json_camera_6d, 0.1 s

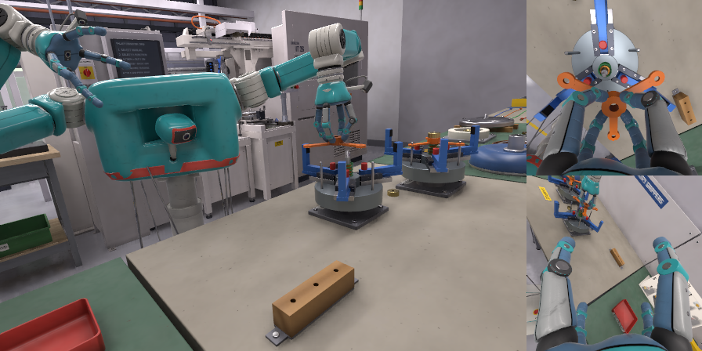R -326 -210 587, 89 44 -12, -32 42 -85, 126, tips 0 -73 123, 72 0 123, 0 72 123, -72 0 123. L 176 -94 716, 15 96 22, 79 2 -62, 27, tips 0 19 123, 20 0 123, 0 -21 123, -20 0 123. Base. Camera 330, -9 -96 -27
{"right": {"position": [-0.326, -0.210, 0.587], "rotation": [0.322, -0.793, -0.518, -0.318, 0.425, -0.848], "gripper": 0.126, "thumb": [0.000, -0.073, 0.123], "index": [0.072, 0.000, 0.123], "middle": [0.000, 0.072, 0.123], "ring": [-0.072, 0.000, 0.123]}, "left": {"position": [0.176, -0.094, 0.716], "rotation": [0.600, -0.266, 0.754, 0.786, 0.021, -0.618], "gripper": 0.027, "thumb": [0.000, 0.019, 0.123], "index": [0.020, 0.000, 0.123], "middle": [0.000, -0.021, 0.123], "ring": [-0.020, 0.000, 0.123]}, "base": [0.000, 0.000, 0.000]}

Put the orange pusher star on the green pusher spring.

{"right": {"position": [-0.326, -0.210, 0.587], "rotation": [0.321, -0.793, -0.517, -0.318, 0.424, -0.848], "gripper": 0.126, "thumb": [0.000, -0.073, 0.123], "index": [0.072, 0.000, 0.123], "middle": [0.000, 0.072, 0.123], "ring": [-0.072, 0.000, 0.123]}, "left": {"position": [0.203, -0.096, 0.732], "rotation": [0.579, -0.273, 0.769, 0.802, 0.018, -0.597], "gripper": 0.012, "thumb": [0.000, 0.001, 0.113], "index": [-0.004, -0.001, 0.110], "middle": [0.001, 0.006, 0.108], "ring": [0.006, -0.001, 0.109]}, "base": [0.000, 0.000, 0.000]}
